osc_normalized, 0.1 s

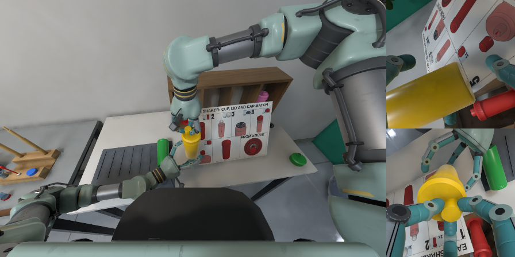R 411 19 1097, 5 -2 -100, 74 68 2, 20, tips 0 -17 146, 16 9 146, -16 9 146. L 408 6 939, 62 -78 -1, -1 1 -100, 100, tips 0 58 147, 50 -29 147, -51 -29 147. Base. Head 0 48. Camera 104 1 1444, 67 0 -75, 0 -100 0

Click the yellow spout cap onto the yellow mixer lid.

[0.000, -0.001, 0.003, 0.000, 0.001, 0.007, 0.93, 0.000, 0.000, 0.000, 0.000, 0.000, 0.000, 0.000, 0.000, 0.000, -0.034, 0.044, 0.000, 0.000, 0.000, 0.000, -0.41, 0.000, 0.000, 0.000, 0.000, 0.000, 0.000, 0.000, 0.000, 0.000, 0.000, 0.000, 0.000, 0.000, 0.000]
